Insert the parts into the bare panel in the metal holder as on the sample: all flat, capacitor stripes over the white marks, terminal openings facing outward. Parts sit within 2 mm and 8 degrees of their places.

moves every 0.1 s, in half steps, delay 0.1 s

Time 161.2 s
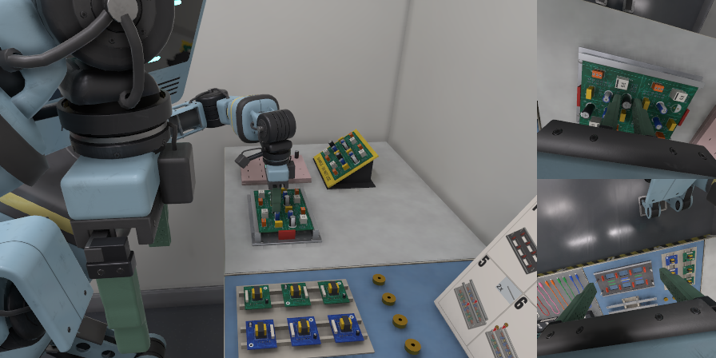C528 R477560311500600500491500600110e418541276 L507634460500600500492500600022e464587524

L500488500
L500474500
L500466500
L501466502
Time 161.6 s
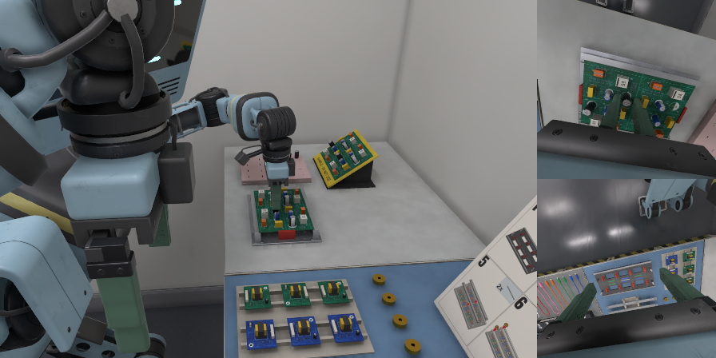C528 R477560311500600500491500600110e418541276 L507631460500600500492500600022e464586524

L503474514500494500500
L507484532500484500505
L513494563500468500500e468498530
L521498592500454500500e456498538
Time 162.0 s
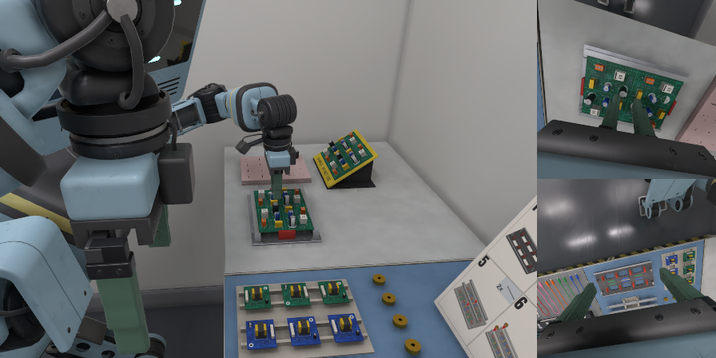C528 R477560310500600500491500600110e418541276 L507626464500600500486500599023e462584525

L524500612498444501500e452506540
L527500620500440500500e452506538
L527500622500438500500e459506529
L528498624500438500500e464502525
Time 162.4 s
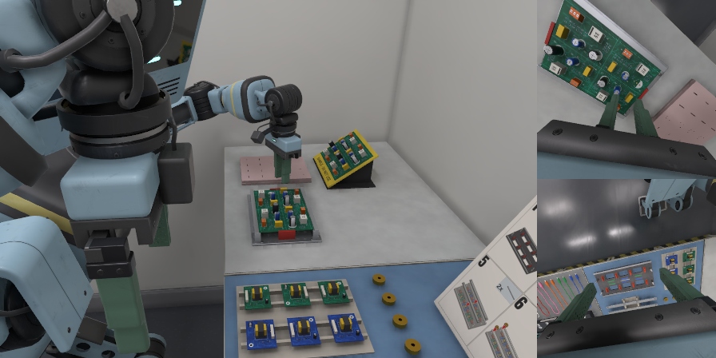C528 R477560311500600500491500600110e418541276 L512626486500600500450500586027e453585533

L526500624500438500500
L526500624500438500500
L528504624502438499500
L529508621502440499500
